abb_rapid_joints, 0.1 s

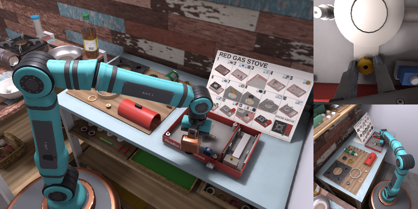R joints 42 2 107 0 71 112, 508 -402 34, 0 0 -100, 44 -90 0, 25. Camera -112 -799 830, 55 54 -64, 70 -71 0
MoveAbsJ [42.0,1.8,106.9,0.1,71.0,112.0], vmax, fine, tool0;
g_MoveTo 24.9;

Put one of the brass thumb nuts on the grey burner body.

MoveAbsJ [41.9,1.9,106.9,0.1,70.9,139.5], vmax, fine, tool0;
g_MoveTo 19.6;
